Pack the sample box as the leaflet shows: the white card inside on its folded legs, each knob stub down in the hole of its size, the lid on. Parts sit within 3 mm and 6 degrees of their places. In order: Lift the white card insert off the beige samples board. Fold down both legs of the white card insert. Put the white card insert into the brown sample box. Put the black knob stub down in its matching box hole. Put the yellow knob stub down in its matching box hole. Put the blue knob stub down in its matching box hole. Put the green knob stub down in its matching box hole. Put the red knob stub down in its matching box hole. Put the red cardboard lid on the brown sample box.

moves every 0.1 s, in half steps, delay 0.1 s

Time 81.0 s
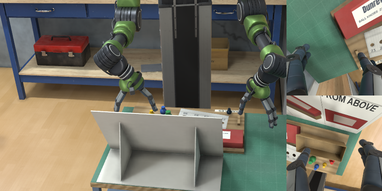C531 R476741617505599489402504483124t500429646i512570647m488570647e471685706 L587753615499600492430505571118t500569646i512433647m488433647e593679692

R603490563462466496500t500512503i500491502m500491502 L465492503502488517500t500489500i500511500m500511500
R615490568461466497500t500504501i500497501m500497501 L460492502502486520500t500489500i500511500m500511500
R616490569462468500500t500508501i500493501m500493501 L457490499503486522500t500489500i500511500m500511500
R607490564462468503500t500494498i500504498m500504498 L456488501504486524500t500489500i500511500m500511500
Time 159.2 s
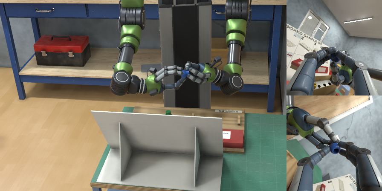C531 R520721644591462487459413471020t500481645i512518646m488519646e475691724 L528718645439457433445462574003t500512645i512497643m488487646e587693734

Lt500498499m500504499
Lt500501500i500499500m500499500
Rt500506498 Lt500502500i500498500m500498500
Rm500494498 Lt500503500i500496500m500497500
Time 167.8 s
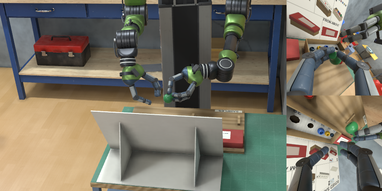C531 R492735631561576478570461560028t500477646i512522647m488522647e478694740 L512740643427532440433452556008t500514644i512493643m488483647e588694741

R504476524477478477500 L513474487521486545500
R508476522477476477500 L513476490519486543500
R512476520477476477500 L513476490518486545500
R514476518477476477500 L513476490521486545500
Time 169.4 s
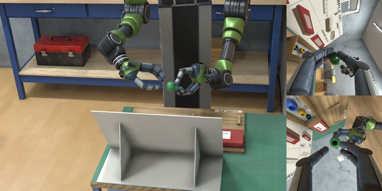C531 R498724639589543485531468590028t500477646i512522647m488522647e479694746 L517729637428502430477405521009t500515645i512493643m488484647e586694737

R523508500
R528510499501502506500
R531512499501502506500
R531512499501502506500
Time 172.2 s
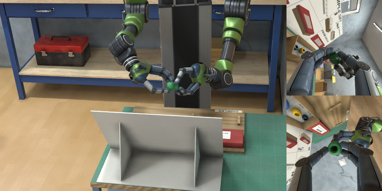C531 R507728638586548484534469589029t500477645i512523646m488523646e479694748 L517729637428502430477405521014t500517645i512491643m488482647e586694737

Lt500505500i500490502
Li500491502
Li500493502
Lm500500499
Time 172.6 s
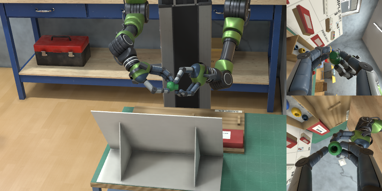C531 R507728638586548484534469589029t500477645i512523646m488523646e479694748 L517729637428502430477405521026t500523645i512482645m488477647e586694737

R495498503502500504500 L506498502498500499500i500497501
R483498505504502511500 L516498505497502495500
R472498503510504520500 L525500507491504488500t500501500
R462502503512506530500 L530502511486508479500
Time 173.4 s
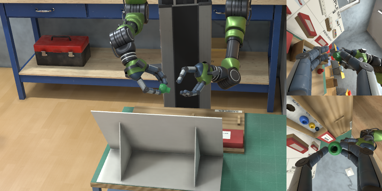C531 R498730637569571487547470583029t500477645i512523646m488523646e478694745 L520731639425508435460415535029t500524645i512478646m488478646e588694739

R468514485517510544500 L460520512477514461500
R470514486517510544500 L459518513477514461500
R470514486517510544500 L459518513477514461500
R470514486518510545500 L459518513477514461500
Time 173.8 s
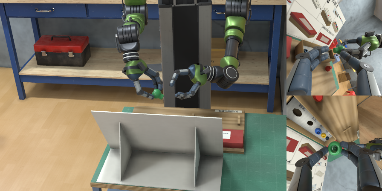C531 R492733635549587491558475577029t500477645i512523646m488523646e478694739 L513734641423517439446431549029t500524645i512478646m488478646e587694738

R471514485518510545500 L459520513477514461500
R471516485518510545500 L459520513476514463500
R470516484517508544500 L459522513477514461500
R470516484517508544500 L456522514478514463500
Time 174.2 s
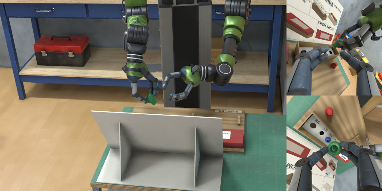C531 R487736633529596498567482572029t500477645i512523646m488523646e479693733 L507738643423524441439449560029t500524645i512478646m488478646e587694737

R470516486518508545500 L456524514478514463500
R471516485518510545500 L456526514477514461500
R471518485517510546500 L455528515477514461500
R471518485515510545500 L456530514477514461500
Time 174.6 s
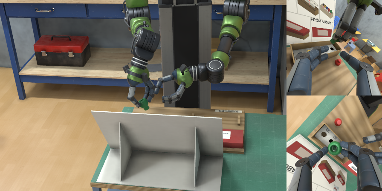C531 R482739630505600507573492568029t500477645i512523646m488523646e481692724 L500742645424533444435471570029t500524645i512478646m488478646e586693736

R471520485517510544500 L455530515477514461500
R473520486517510544500 L455532515477514461500
R477528487517508544500 L454534517478514463500
R485542490517508544500 L454536517478514463500
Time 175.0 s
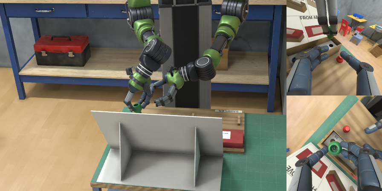C531 R476743628481597517578504563029t500477645i512523646m488523646e484689715 L492748647428542444437495577029t500524645i512478646m488478646e584693734

R492550497513506536500 L453538514478514463500
R497552500509504525500 L453538514477514461500
R499548502 L458534515479512465500
R500542503 L463526514481510470500
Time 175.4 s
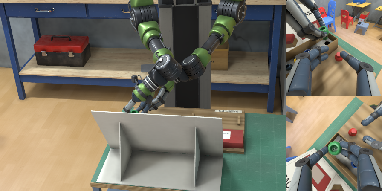C531 R474751627464590525578514561029t500477645i512523646m488523646e488685706 L485755649434549444444518581029t500524645i512478646m488478646e580693731

R500530503 L474518510486508479500
R500516503500502500500 L485510506
R502506501
R502500501
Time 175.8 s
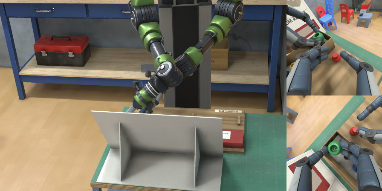C531 R474756627463589526578515561029t500477645i512523646m488523646e488684704 L481758650437552443451530582029t500524645i512478646m488478646e577692730

hold
hold
hold
R500502503497498500500 L499504502
R500508503497496500500 L496512499501500498500
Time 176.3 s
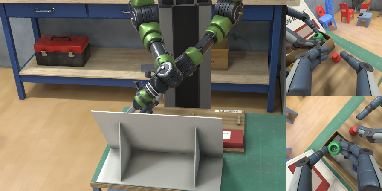C531 R474756627463589526578515560029t500477645i512523646m488523646e489684704 L481758650437552443451530582029t500524645i512478646m488478646e577692729

R500512503 L494522495
R500514503 L492526494501498498500
R500514503 L492526494
R502514501 L494522495
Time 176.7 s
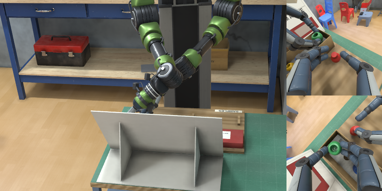C531 R474758627462589524577516561029t500477645i512523646m488523646e489684704 L480761649437553443451530582029t500524645i512478646m488478646e575691727

L497514498
R500504503
hold
hold
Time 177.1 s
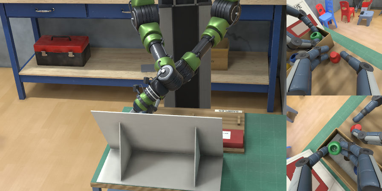C531 R474759627462589524577516562029t500477645i512523646m488523646e489684703 L479764648438553443450530582029t500524645i512478646m488478646e573691725

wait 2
Rt500504499i500497499m500497499 Lt500492500i500508500m500508500
Rt500499500i500500501m500499500 Lt500498500i500501500m500501500
Rt500498500i500502500m500502500 Lt500495499i500504499m500504499
Rt500497500i500503500m500503500 Lt500496500i500505500m500505500
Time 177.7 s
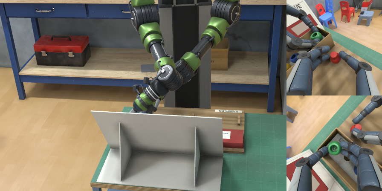C531 R474760627463589525577516561029t500476645i512523646m488523646e489684703 L479764648438553443450530581021t500520645i512482646m488481646e573691725

Rt500498500 Li500504500m500504500
Li500503501m500503501
Rt500498500i500504500 Lt500496500i500504500m500504500
Lt500498499i500502499m500502499
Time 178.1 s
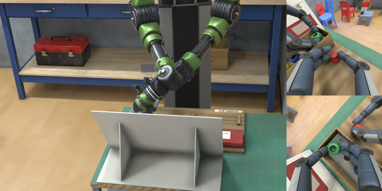C531 R474760627462589525577516561032t500475645i512523646m488526646e489684703 L479764648438553443450530581014t500516645i512485646m488484646e573691725

Rt500497500i500505500 Lt500493497i500505498m500506498
Ri500506501 Lt500489495i500507497m500509496
R502492501 L500494503i500507497
R502480501t500496501i500507501 L500488503499500502500m500511496
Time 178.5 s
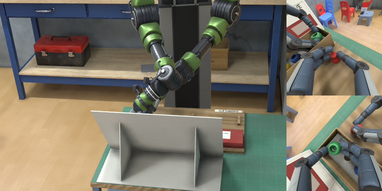C531 R474760627462589524577516561032t500475644i512523645m488526646e489684703 L479764648438554443450530581008t500512644i512491644m488485646e573691725

R500460503500500497500 L500474503499500504500i500503499m500512496
R500440503501502493500i500502501 L502458501498500506500t500493498
R499428502504506482500t500500501i500499500 L506444502499498512500
R498426503506510469500t500501500i500498500 L515436504496496518500m500513495
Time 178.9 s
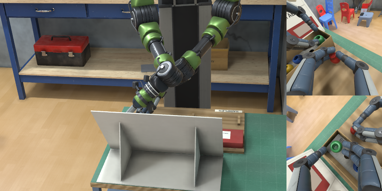C531 R474753627465590525578514561039t500472645i512529647m488526646e487685706 L479759648437552442450529581005t500512644i512495643m488484647e575691727

R500430503508514461500t500501500i500498500 L525440504496496525500
R505436507509516456500 L533444503494494531500
R514446511510516455500 L539452505493494535500
R522454515512516453500 L543458506493494538500
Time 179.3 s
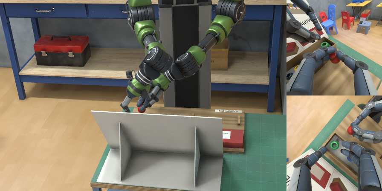C531 R475743627483594530583497556037t500472646i512527647m488526646e485685706 L482751649433544440445524580005t500512644i512495643m488484647e580693732

R526462518510516452500 L545460507493494538500
R528466519510518452500 L546462506493494538500
R530468521510518452500 L546462506493492538500
R530470521510518452500 L546462506492492539500
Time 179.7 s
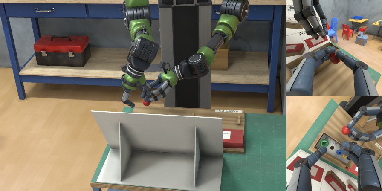C531 R480736630515592535583469546037t500472646i512527647m488526646e480685705 L490743649427525436437513577005t500512644i512495643m488484647e586694739

R530470521510518452500 L545462505492492539500
R531472522510518455500 L545462505492492539500
R531472522510516455500 L545462505493492538500
R531472522509516453500 L545462505493492538500
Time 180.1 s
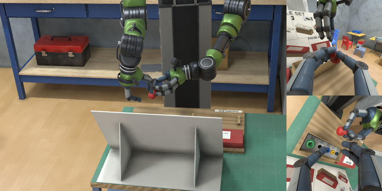C531 R485731633542583537576445535037t500472646i512527647m488526646e477685705 L497736650426506433432502574005t500512644i512495643m488484647e588694742

R531472522510516452500 L545462507493494538500
R531472522510518452500 L543462506492494539500i500501500m500514495
R531474522510518452500 L543462506492492539500
R531474522510518452500 L543460503492492539500
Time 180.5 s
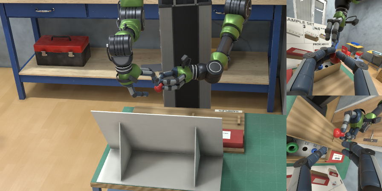C531 R491727636563569536563427527037t500472646i512527647m488526646e475686706 L503731651429491430431491572005t500512644i512495643m488484647e589694743

R533474523510516452500 L545462505493492538500
R533474523510516452500 L545462505493492538500
R533474523510518452500 L542462505493492538500
R531476525510518452500 L542462505493494538500
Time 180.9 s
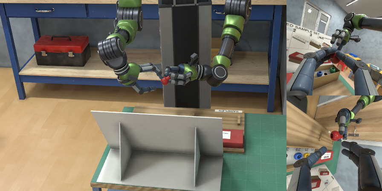C531 R496723639582547532543412517037t500472646i512527647m488526646e472687709 L510724651436474428431479569005t500512644i512496643m488485647e589694743

R531476525510518452500 L542462505492494539500
R531476522509516453500 L541462507492492539500
R533476523509518453500 L542464505493492538500
R532476520509518453500 L541462507493492538500
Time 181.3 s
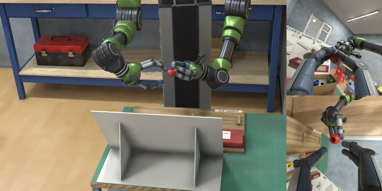C531 R502718643594521525519402509037t500472646i512527647m488526646e472689715 L517718651446458427435467568005t500512644i512496643m488485647e588694742

R533478523510518452500 L541462507493492538500
R533478523510516452500 L541462507493492538500
R531480522510516455500 L538468504493494535500
R528480519508514461500 L530474504493496528500
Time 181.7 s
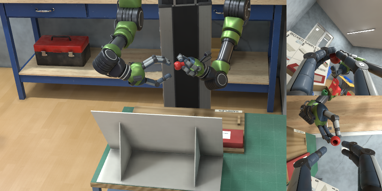C531 R507714646599494516493400503037t500472646i512527647m488526646e472691721 L524711652459446427440455566005t500512644i512496643m488485647e587694740

R522484515506512469500 L520482503495496519500
R513490510 L510488503
hold
hold
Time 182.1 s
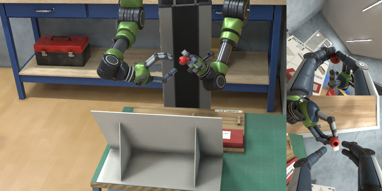C531 R511711648596475509475403500037t500472646i512527647m488526646e473692725 L528708652468439427444450566005t500512644i512496643m488485647e586694738

hold
hold
R509496505500502500500i500499500
R521494506499504502500 Lm500515494
R534490509499508504500
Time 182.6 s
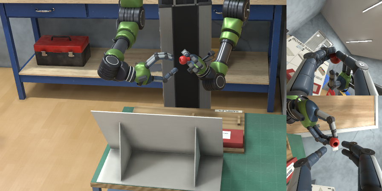C531 R512711648596474508474403501037t500472646i512527647m488526646e474692726 L528708652469439427445450566005t500512644i512496643m488485647e586694738

R541490509498510506500
R538490510498510506500
R534490509498510503500
R521492506499506502500
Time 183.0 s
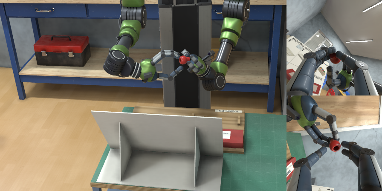C531 R518709649597477503477403503037t500472646i512526647m488526646e475693731 L529708652469439427445450566005t500512644i512496643m488485646e586694738

R512496504
hold
hold
hold
Rt500504500i500496500m500497500
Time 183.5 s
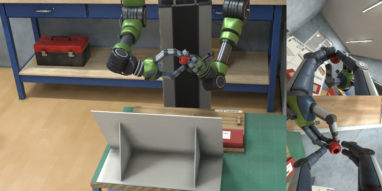C531 R520709649597477501477403503037t500472646i512526647m488526646e476693734 L528708652469439427444450566005t500512644i512496643m488485646e586694738

Rt500505500i500495500m500496500
Rt500505500i500495500m500496500
Rt500505500i500495500m500496500
Rt500504500m500496500
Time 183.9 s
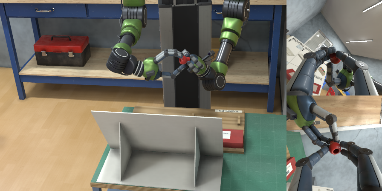C531 R520709649597477501477403504028t500477646i512522647m488523646e476693734 L528708652469439427445450566005t500512644i512496643m488485646e586694738

Rt500501500i500499500m500496500
Rt500503499i500497499m500499500
Rt500507498i500495498m500497499
hold
Rt500507498i500494499m500495499
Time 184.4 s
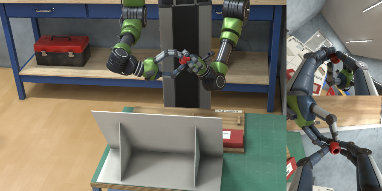C531 R520709649597477501477403504025t500479646i512520647m488522647e476693734 L528708652469439427444450566005t500512644i512496643m488485646e586694738

hold
hold
Ri500494498m500495498 Lt500497499m500508497
Rt500507498 Lt500501500m500501500
Rm500494498 Lt500502500i500498500m500499500
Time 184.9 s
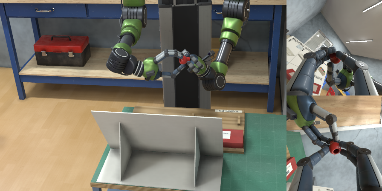C531 R520709649597477501477403504024t500479645i512520647m488521647e476693734 L529708652469439427444450566005t500512644i512496643m488485647e586694738

Lt500503500i500497500m500497500
Lt500503500i500495501m500496500
Lt500506501i500491502m500495500
Li500489503
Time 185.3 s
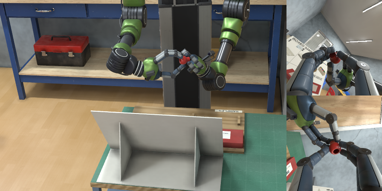C531 R520709649597477501477403504024t500479645i512520647m488521646e476693734 L528708652469439427445450566012t500516644i512493643m488481647e586694738

Lt500504501i500490503m500499500
Li500493502
Lt500502500i500495501
R493498499499500504500 L506500505501500498500
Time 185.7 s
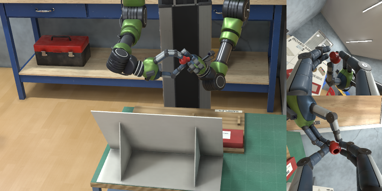C531 R520709649597477501477403504024t500479645i512520647m488521646e476693734 L528708652469439427445450566023t500520645i512482646m488479647e586694738

R482498494496498512500 L513502510502500497500
R469502488490498523500 L522506517507500491500
R458512482486496534500 L534514522515498484500
R453522478483494540500 L538520523521498476500
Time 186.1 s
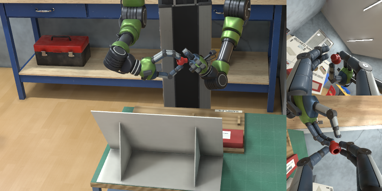C531 R517709648599485503485401506024t500479645i512520647m488521646e476693732 L531708653467441426443450565025t500522645i512480647m488479647e587694741

R453532476483494545500 L534524514525496471500
R455538473481494546500 L526526505525496469500
R455542473481494546500 L520528500526496467500
R457542471480494548500 L517528498526496467500
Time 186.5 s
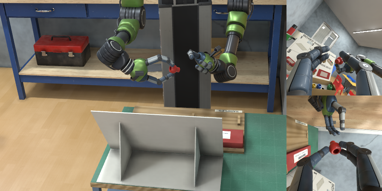C531 R509715644599510506509402516024t500479645i512520647m488521646e474692728 L536713655460458418434452557025t500522645i512480647m488479647e593693754

R458542472480494548500 L517528495528496468500
R460542473480494548500 L517528495528496468500
R460542473481492546500 L517528495529496467500
R460542473481492546500 L515528497529496467500
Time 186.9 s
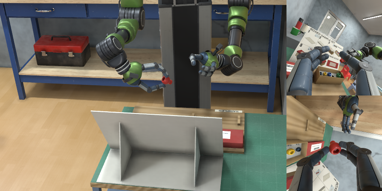C531 R502723639593537507534410527024t500479645i512520647m488521646e474692724 L538718654456479413424457549025t500522645i512480647m488479647e594691763

R460544473481494546500 L517530495529496467500
R460544473480494548500 L515532494526496467500
R460544473480494548500 L515534494526496467500
R461544475478494547500 L515534494526496467500
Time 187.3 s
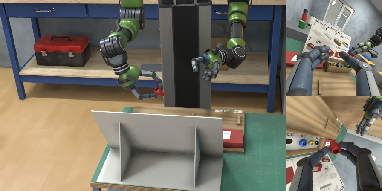C531 R495731634580560506554425538024t500479645i512520647m488521646e474691723 L540724653456501410416465541025t500522645i512480647m488479647e594690770

R461544475480494545500 L515536494529496467500
R460544476481494546500t500508497i500493498 L516538492529494467500
R463544476480494548500t500509497m500493498 L516542492529494467500
R468550480480494548500 L516544492527496465500
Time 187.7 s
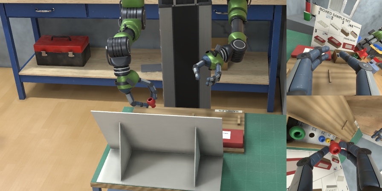C531 R487739630561579501569446547024t500479645i512520647m488521646e475691723 L543731651460523411409476534025t500522645i512480647m488479647e593689773

R478558485480494545500 L515546494527496465500
R486562492483496538500 L515546494526496467500
R494560498489496527500 L515548494528496468500
R499552502492498517500 L515544491526496470500
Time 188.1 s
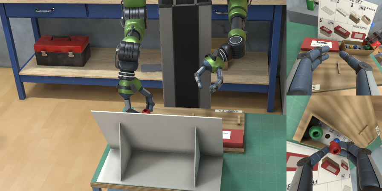C531 R483750627539592494579470554024t500480645i512520647m488521646e478692726 L546740650470545416405490529025t500522645i512480647m488479647e594689772

R500546503 L512536491523496475500
R500534503 L508526496515498481500
L506514499509498489500
hold
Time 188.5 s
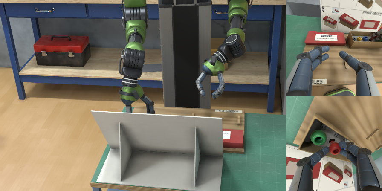C531 R483757627536593492579474555024t500480645i512520647m488521646e478692727 L547745649477556421404499527025t500522645i512480647m488479647e594690769

hold
hold
hold
R502502501500498500500
R502508501499496502500
